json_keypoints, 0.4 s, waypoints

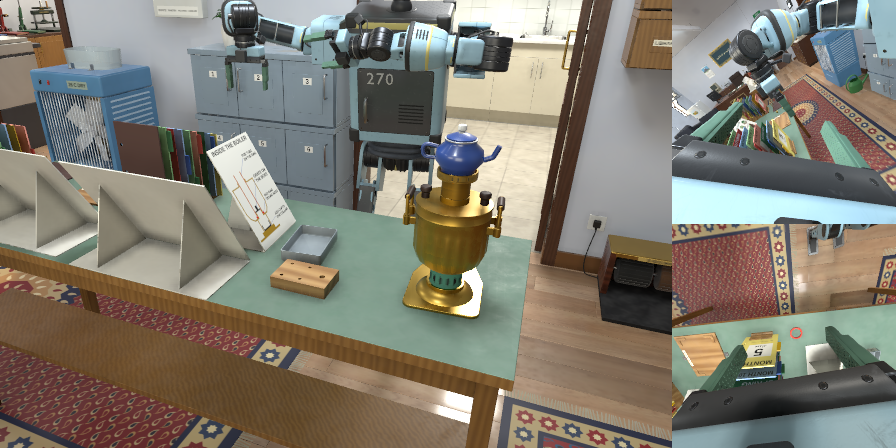R 324 -442 1151, 0 0 -100, 1 100 0, 110. L 336 -202 1263, -20 -97 -16, -67 25 -70, 110. Base. Camera 1858 273 1458, -87 -24 -44, -26 96 0
{"right": {"points": [324.3, -442.0, 1271.1, 324.0, -507.4, 1151.3, 324.8, -377.4, 1150.8]}, "left": {"points": [360.2, -86.0, 1281.7, 292.9, -185.7, 1217.1, 379.6, -218.5, 1308.2]}, "base": [0.0, 0.0, 0.000]}

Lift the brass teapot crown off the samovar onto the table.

{"right": {"points": [324.4, -441.9, 1271.1, 324.1, -507.5, 1151.4, 324.9, -377.5, 1150.9]}, "left": {"points": [367.1, -72.6, 1275.0, 320.0, -198.4, 1251.0, 433.4, -185.5, 1313.4]}}
